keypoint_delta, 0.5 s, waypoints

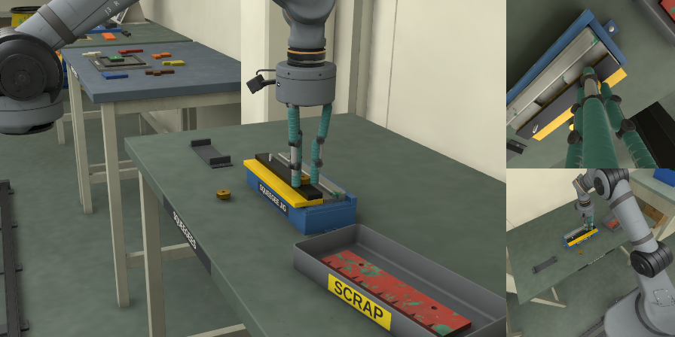R 89 382 1001, 0 100 0, 39 0 -92, 25. Base. Camera 467, 0 35 94, 100 0 0

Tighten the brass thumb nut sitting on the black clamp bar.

R500500500526500494473500506 B500500500
